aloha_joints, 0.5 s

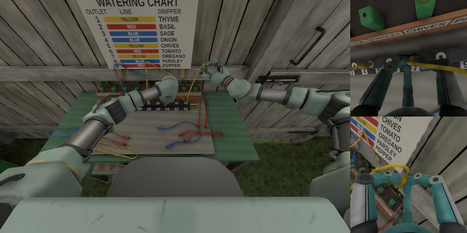R joints 82 49 -103 100 -35 -30 -134, 683 -160 293, 85 52 -3, 52 -85 -1, 7, tips 0 -25 131, 5 -1 132, -5 -1 131. L joints 66 9 -76 69 70 -101 -160, 651 58 64, 42 14 -89, 34 -94 1, 4, tips 0 18 143, 8 -3 149, -1 -4 147. Torso joints 424. Base. Head 0 53. Camera 96 -2 631, 60 0 -80, 0 -100 0
[1.156, 0.156, -1.333, 1.207, 1.224, -1.765, -2.795, 0.03, 0.000, 0.018, 0.143, 0.008, -0.003, 0.149, -0.001, -0.004, 0.147, 1.440, 0.861, -1.792, 1.751, -0.604, -0.524, -2.342, 0.05, 0.000, -0.025, 0.131, 0.005, -0.001, 0.132, -0.005, -0.001, 0.131, 0.424, 0.000, 0.000, 0.000, -0.002, 0.921]

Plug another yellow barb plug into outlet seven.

[1.155, 0.148, -1.334, 1.180, 1.230, -1.754, -2.813, 0.36, 0.000, -0.011, 0.125, -0.039, 0.023, 0.095, 0.038, 0.022, 0.099, 1.439, 0.859, -1.791, 1.743, -0.608, -0.518, -2.339, 0.13, 0.000, -0.014, 0.125, -0.016, -0.010, 0.111, 0.016, -0.010, 0.110, 0.423, 0.000, 0.000, 0.000, 0.000, 0.920]
